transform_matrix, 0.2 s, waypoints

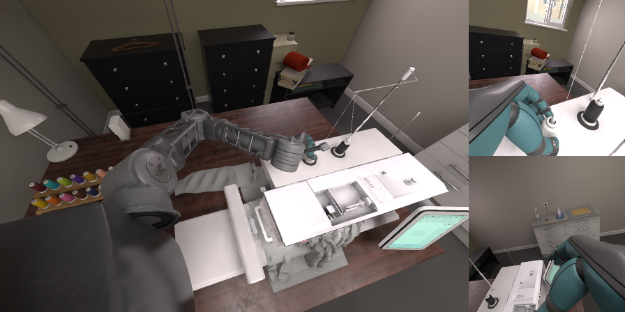R 511 -66 693, 16 71 -69, 98 -22 -1, 96, tips 15 -12 123, 21 106 124, 4 106 125, -13 107 122. L 544 320 386, 68 -20 -70, -27 -96 1, 26, tips 15 -25 124, 24 -66 125, 6 -67 125, -10 -40 65. Base. Camera 179 69 846, 15 55 -82, 97 -26 0
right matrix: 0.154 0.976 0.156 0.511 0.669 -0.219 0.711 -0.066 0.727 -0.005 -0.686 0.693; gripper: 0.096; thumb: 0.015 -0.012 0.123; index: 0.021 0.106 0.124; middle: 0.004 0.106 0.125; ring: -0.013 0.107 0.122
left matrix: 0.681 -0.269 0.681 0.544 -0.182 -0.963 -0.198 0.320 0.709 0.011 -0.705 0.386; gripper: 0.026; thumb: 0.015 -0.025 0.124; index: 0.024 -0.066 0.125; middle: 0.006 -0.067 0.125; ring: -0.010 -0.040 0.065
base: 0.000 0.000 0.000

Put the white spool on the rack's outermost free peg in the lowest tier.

left matrix: 0.686 -0.265 0.677 0.544 -0.186 -0.964 -0.189 0.320 0.703 0.004 -0.711 0.394; gripper: 0.009; thumb: 0.016 -0.042 0.119; index: 0.023 -0.057 0.123; middle: 0.006 -0.059 0.122; ring: -0.010 -0.040 0.061
